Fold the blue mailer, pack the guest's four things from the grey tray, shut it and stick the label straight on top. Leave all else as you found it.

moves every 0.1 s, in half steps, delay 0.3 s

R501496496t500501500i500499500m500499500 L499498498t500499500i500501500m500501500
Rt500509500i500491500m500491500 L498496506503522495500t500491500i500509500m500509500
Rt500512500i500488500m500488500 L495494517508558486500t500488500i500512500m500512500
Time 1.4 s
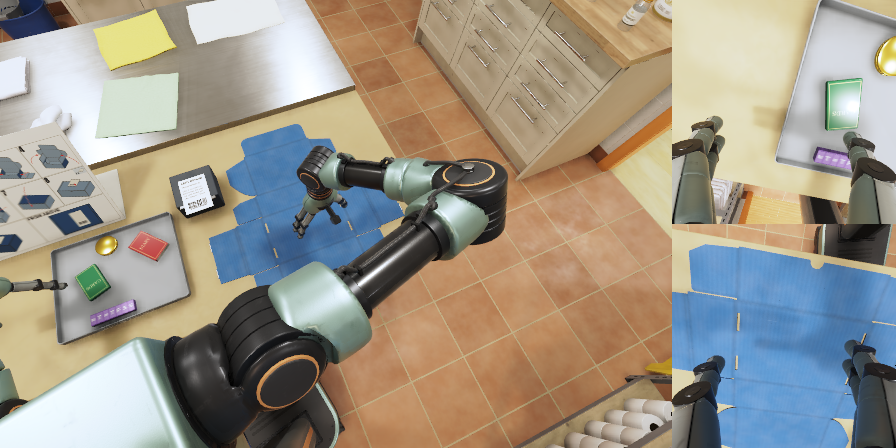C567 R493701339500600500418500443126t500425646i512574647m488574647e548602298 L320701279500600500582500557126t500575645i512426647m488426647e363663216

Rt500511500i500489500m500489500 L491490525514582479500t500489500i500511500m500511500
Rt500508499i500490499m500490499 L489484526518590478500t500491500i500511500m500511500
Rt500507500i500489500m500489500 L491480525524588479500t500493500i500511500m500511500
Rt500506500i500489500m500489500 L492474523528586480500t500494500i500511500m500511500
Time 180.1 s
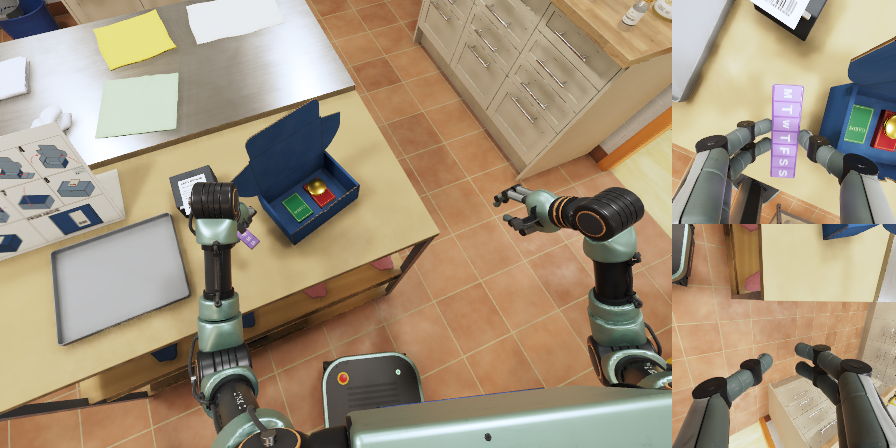C567 R602670331481587546459450577024t500479645i512520647m488520646e642670250 L445691326491598517565493576025t500523645i512480646m488480646e451668243

L600512591493518504500
L578534572494516500500
L548564546498510499500
L520590520501506498500
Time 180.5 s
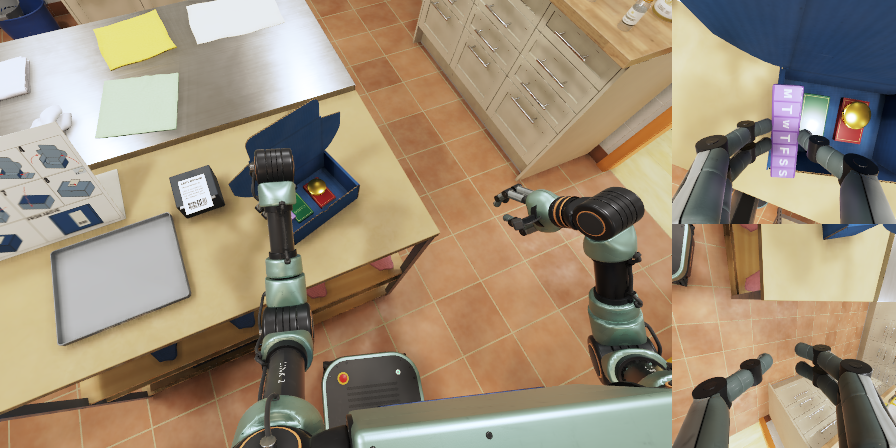C567 R602671331481587546459450577024t500479645i512520647m488520646e642670250 L467692346487598515571499571025t500523645i512480646m488480646e480667262

L503598503
L495582495
L495554495
L499526498
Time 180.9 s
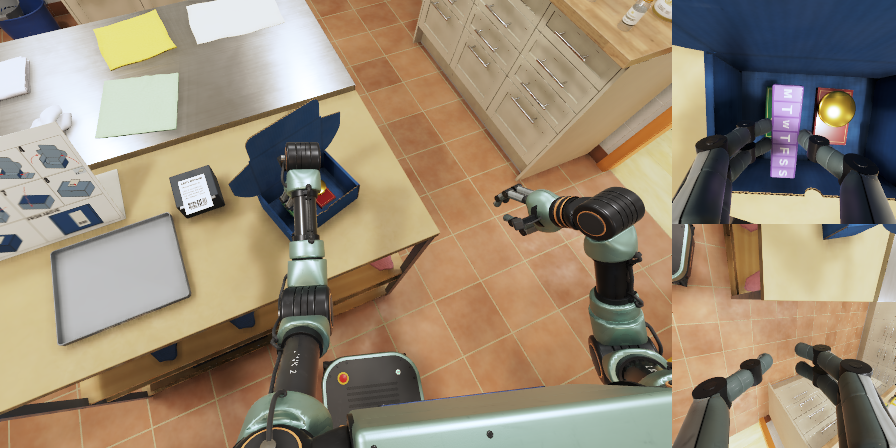C567 R602671331481587546459450577024t500479645i512520647m488520646e642670250 L477707355488599513576501565025t500523645i512480646m488480646e489661269

L499510498
hold
hold
hold
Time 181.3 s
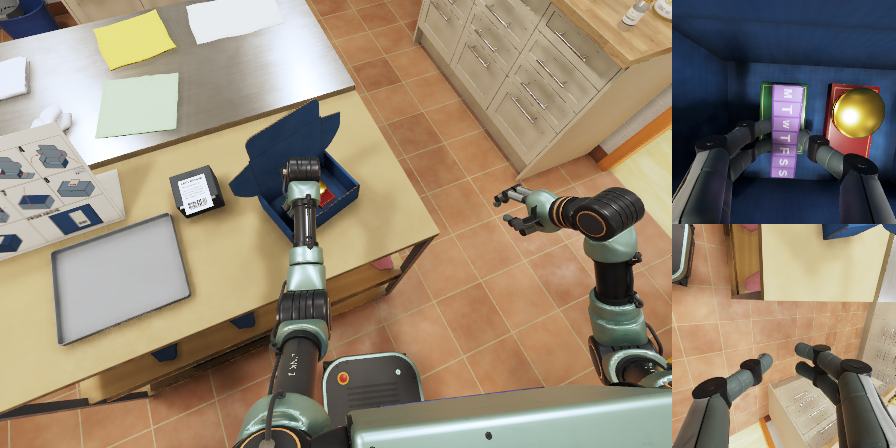C567 R602671331481587546459450577024t500479645i512520647m488520646e643670250 L477717355489598513576500565025t500523645i512480646m488480646e488663267

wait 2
L497498497
hold
L497498497
hold
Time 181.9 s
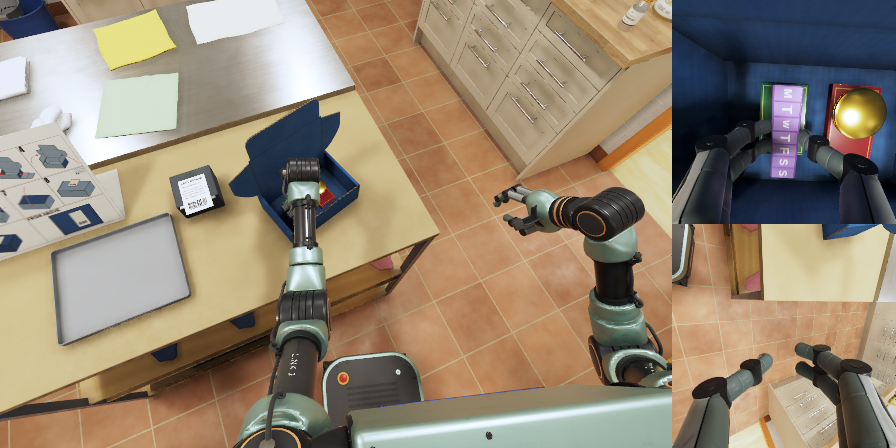C567 R602671331481587546459450577024t500479645i512520647m488520646e642670250 L477717355489598513576500565025t500523645i512480646m488480646e488663267

hold
R467510508485502533500 Lt500493498i500505498m500505498
R435522518468504568500 L499496498t500498500i500501500m500501500
R431512525460510582500 Lt500501500i500499500m500499500
R441496526457516586500 L500494500t500502500i500498500m500498500
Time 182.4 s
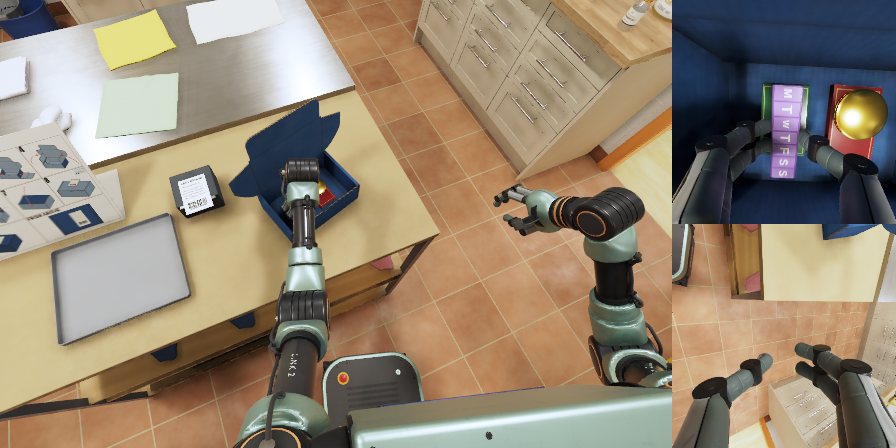C567 R602671331481587546459450577024t500479645i512520647m488520646e642670250 L476717354489598513576500565025t500523645i512480646m488480646e488663267

R459476529458522582500 L501484498t500503500i500496500m500497500
R473462532456526580500 L499468496t500505500i500494500m500493500
R489450541457528578500 L499434496t500505500i500494500m500494500
R503448544458528572500 L499402498500502500500t500503500
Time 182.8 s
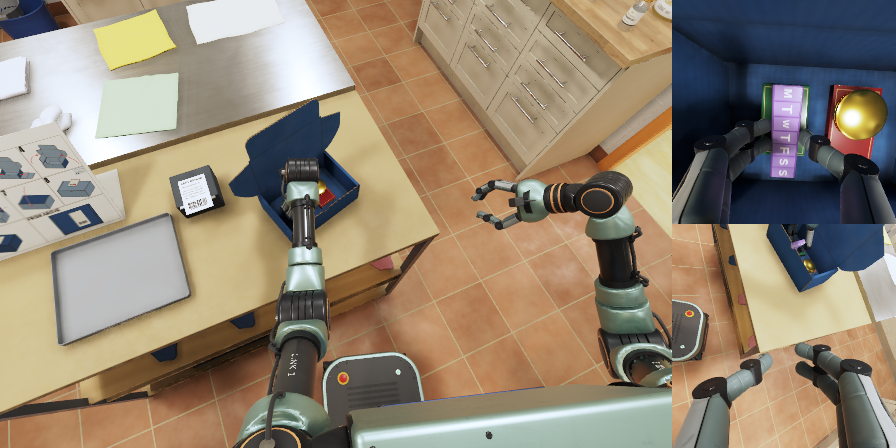C567 R588673336440575527490459591024t500479645i512520647m488520646e646666253 L476717355489598513576500565029t500524645i512479647m488479647e488663267

R506466531473520547500 L500394494503516495500
L500406485505534489500
R497496497 L498430475511554482500
L497446470518572478500
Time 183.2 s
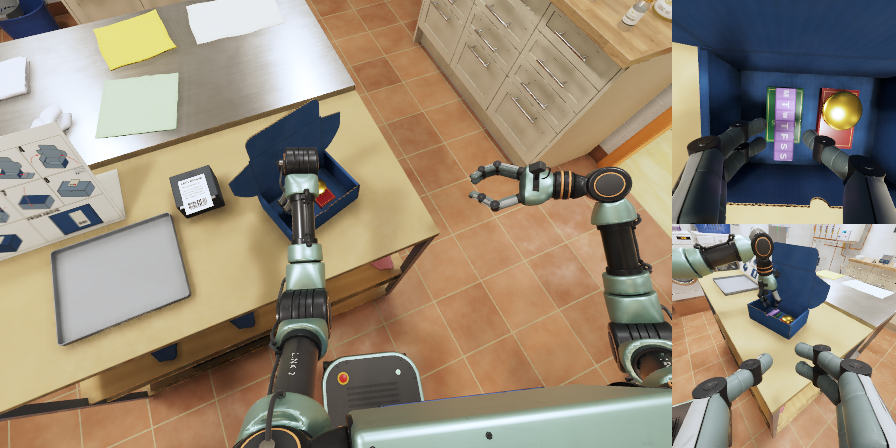C567 R585663344412541523523494597024t500479645i512520647m488520646e649663255 L476704354489598514576500565039t500529645i512473647m488473647e488662268

L498458468524580479500
L497464470530580481500
L499468471536580481500
L499470471542578480500
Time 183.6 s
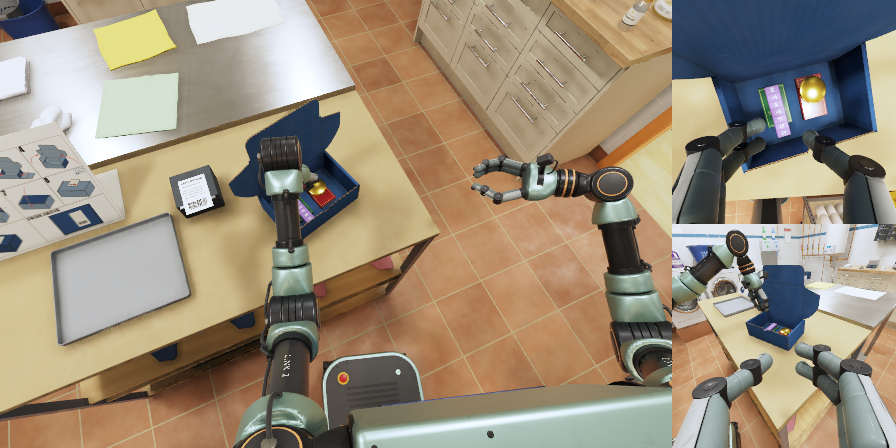C567 R585661346409534525527500596024t500479645i512520647m488520646e650663255 L477688351507597523594486532040t500529645i512472646m488472647e481664265

L499470471549572478500
L500472469554568475500
L501472465561560473500
L501474465564552469500
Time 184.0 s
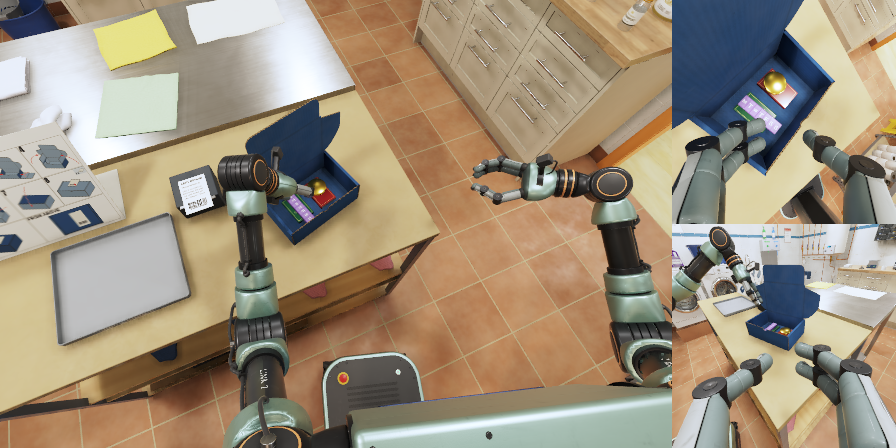C567 R585662346410534525527500596024t500479645i512520647m488520646e649663255 L478681345535587535592474472040t500529645i512472646m488472647e465668255

L502478459569548464500
L502480461569540466500
L500488475545522479500
L498496491517506490500
